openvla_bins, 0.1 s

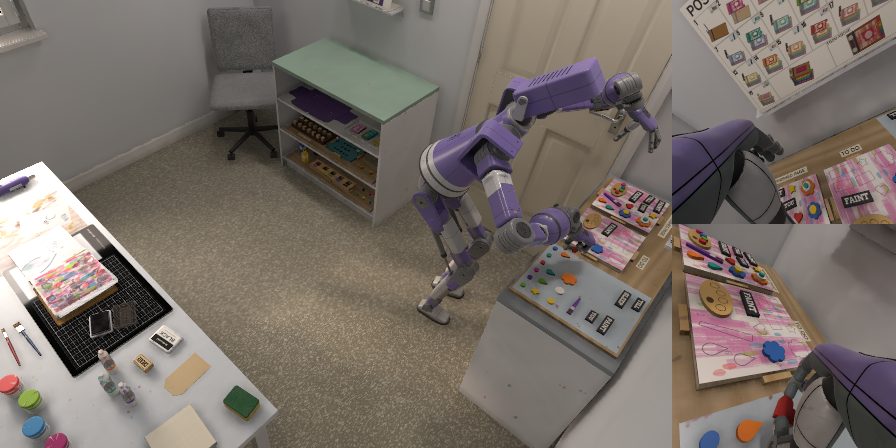R 903 102 1828, -2 70 72, 100 4 -2, 12, tips 18 27 107, 18 65 108, 6 44 64, -10 42 56. L 1075 -289 1743, -1 69 72, -84 -39 37, 96, tips 15 12 123, 21 -106 124, 4 -106 125, -13 -107 122. Base. Camera 1440, 1 -70 -72

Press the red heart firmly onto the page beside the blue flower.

144 122 134 128 130 131 0 128 128 128 128 128 128 128 128 128 128 128 128 128 128 128 128 128 128 255 128 128 128 128 128 128 128 128 128 128 128 128 128 128 128
